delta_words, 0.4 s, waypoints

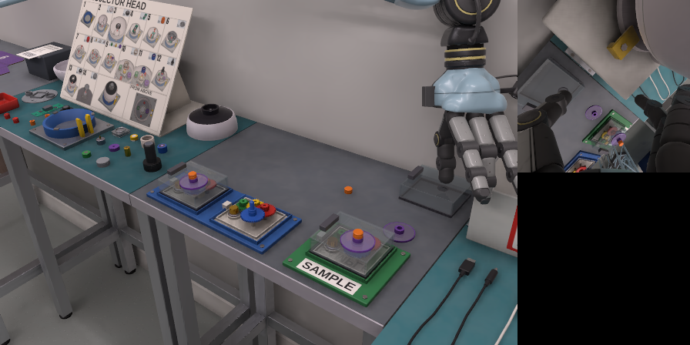R 306 455 705, 2 94 -35, 6 -35 -94, 113, tips 0 -69 176, 30 122 159, 0 67 178, -30 124 157. Camera 1348, -2 52 86, 100 5 0

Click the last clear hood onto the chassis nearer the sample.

R left 3 down 18 away 1 tipaway 0 close 1t500500500i500503497m500500500r500500500
